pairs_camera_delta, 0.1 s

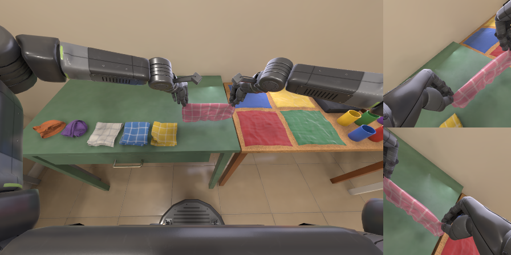R 182 -110 590, -13 61 78, -16 -79 59, 0, tips 14 39 124, 20 51 126, 4 50 125, -12 47 122, -28 49 109. L -31 -111 590, 14 62 77, -18 78 -59, 0, tips 15 -38 125, 22 -49 125, 5 -48 125, -13 -47 122, -28 -49 109. Base. Head 0 52. Camera 1417, 0 -60 -80

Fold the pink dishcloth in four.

R: position x=+0 y=+17 z=-13 grip=+1 thumb thumb_x=+4 thumb_y=+28 thumb_z=-14 index index_x=+0 index_y=-18 index_z=-8 middle middle_x=+1 middle_y=-7 middle_z=-4 ring ring_x=+0 ring_y=+1 ring_z=+0 little little_x=+0 little_y=+1 little_z=+0 | L: position x=-1 y=+18 z=-12 rotation rx=+0.0 ry=+0.0 rz=+0.0 grip=+1 thumb thumb_x=+3 thumb_y=-32 thumb_z=-16 index index_x=-4 index_y=+18 index_z=-9 middle middle_x=+0 middle_y=+8 middle_z=-4 ring ring_x=+0 ring_y=+0 ring_z=+0 little little_x=+0 little_y=+0 little_z=+0 | base forward=+0 left=+0 turn_left=+0.0
